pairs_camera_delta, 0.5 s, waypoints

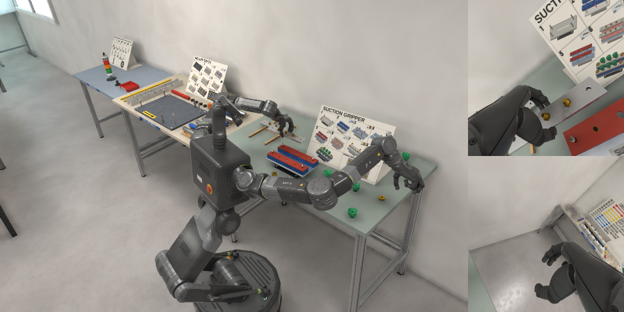R 681 127 1477, 10 83 55, 92 13 -36, 46, tips 15 16 124, 23 77 125, 6 78 126, -10 40 66, -22 39 60. L 292 -127 2091, 11 82 56, -74 44 -51, 39, tips 14 -18 124, 24 -73 125, 6 -73 126, -10 -43 56, -22 -42 51. Base. Camera 2066, -11 -83 -55

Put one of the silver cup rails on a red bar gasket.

R: position x=+0 y=+0 z=+0 grip=+1 thumb thumb_x=+0 thumb_y=+0 thumb_z=+0 ring ring_x=+0 ring_y=+0 ring_z=-1 little little_x=+0 little_y=+0 little_z=+0 | L: position x=+41 y=+50 z=-102 rotation rx=-0.5 ry=-0.1 rz=+0.3 grip=-15 thumb thumb_x=+1 thumb_y=-13 thumb_z=-2 index index_x=-1 index_y=+6 index_z=-1 middle middle_x=+1 middle_y=+8 middle_z=-2 ring ring_x=+0 ring_y=+1 ring_z=+1 little little_x=+1 little_y=+1 little_z=+1
